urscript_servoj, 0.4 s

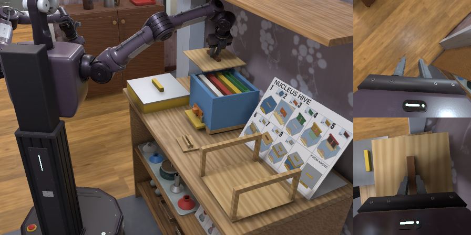R joints -2 129 -28 57 -63 71 45, 375 -688 251, 40 20 -90, 45 -89 0, 19. L joints 114 17 -120 68 -56 16 127, 687 91 97, 38 -14 -92, -34 -94 0, 34. Torso joints 601. Base. Camera -1256 -646 900, 85 7 -53, 9 -100 1
servoj([-0.0315, 2.2504, -0.4883, 0.9888, -1.0989, 1.2313, 0.7857]) # right
rq_move(210) # right
servoj([1.9906, 0.2981, -2.0964, 1.1951, -0.9745, 0.2867, 2.2216]) # left
rq_move(177) # left
set_torso([0.601])
set_base([0.000, 0.000, 0.0000])

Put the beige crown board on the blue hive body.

servoj([0.1426, 2.2851, -0.7967, 1.0028, -1.1303, 1.3179, 0.5919]) # right
rq_move(255) # right
servoj([1.9896, 0.2979, -2.0972, 1.1933, -0.9737, 0.2870, 2.2207]) # left
set_base([0.000, 0.000, -0.0001])
